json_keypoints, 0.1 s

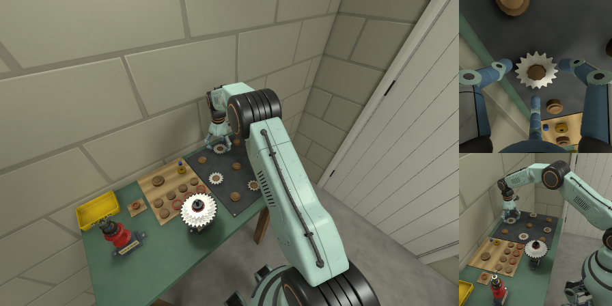R 600 -173 40, 0 -1 -100, -68 73 -1, 78, tips 0 -47 147, 41 23 147, -41 23 146. Base. Camera 39 163 645, 57 -40 -71, -58 -82 0
{"arm": {"points": [600.6, -171.4, 159.7, 633.4, -208.4, 40.0, 567.1, -136.7, 39.5], "thumb": [0.0, -46.8, 146.5], "index": [40.6, 23.1, 146.6], "middle": [-40.8, 23.4, 146.4]}, "base": [0.0, 0.0, 0.000]}

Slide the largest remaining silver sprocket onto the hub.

{"arm": {"points": [600.5, -171.3, 155.7, 633.4, -208.4, 36.0, 567.1, -136.6, 35.5], "thumb": [0.0, -46.3, 146.9], "index": [40.6, 23.2, 146.9], "middle": [-40.5, 23.1, 146.5]}}
